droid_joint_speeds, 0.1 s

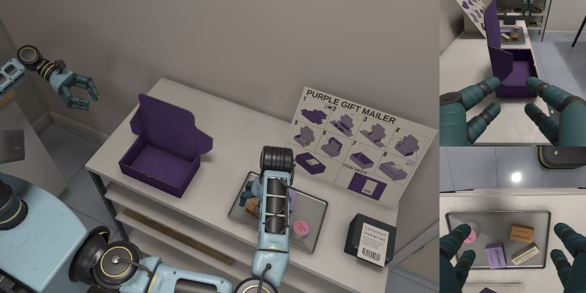R joints 88 83 -75 103 92 -102 -71, 422 -428 173, -1 0 -100, -1 100 0, 97, tips 18 -57 131, 19 57 131, -19 57 131, -19 -56 131. L joints 51 61 -39 86 133 -83 19, 497 223 222, 1 -91 -42, -100 -1 0, 29, tips 19 23 131, 19 -23 131, -19 -23 131, -19 23 131. Torso joints 636. Base. Camera -44 -485 1029, 56 24 -80, 44 -90 3

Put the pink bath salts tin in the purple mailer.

[0.00, -0.01, 0.00, 0.01, 0.00, -0.01, 0.01, 0.12, 0.000, 0.000, 0.000, 0.000, 0.000, 0.000, 0.000, 0.000, 0.000, 0.000, 0.000, 0.000, -0.01, 0.00, 0.00, -0.01, 0.01, -0.01, -0.01, 0.74, 0.000, 0.000, 0.000, 0.000, 0.000, 0.000, 0.000, 0.000, 0.000, 0.000, 0.000, 0.000, 0.000, 0.000, -0.141, 0.00]
